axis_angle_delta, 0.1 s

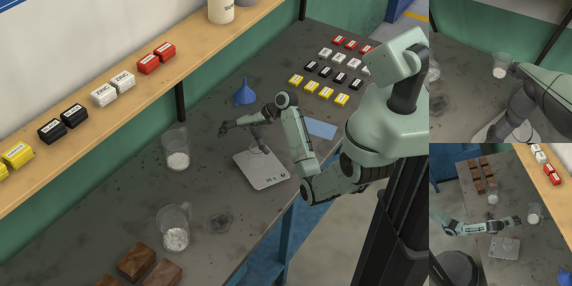R 321 -495 183, 23 30 -93, 79 -61 -1, 115, tips 20 -44 126, 27 156 126, 5 156 127, -16 156 123. Camera 572 836 1539, -8 -71 -70, -99 13 -3

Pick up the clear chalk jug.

position: 2.7 2.2 0.5; rotation: 0.77 -0.64 0.01 9.0; thumb: 0.0 0.0 0.0; index: 0.0 0.0 0.0; middle: 0.0 0.0 0.0; ring: 0.0 0.0 0.0
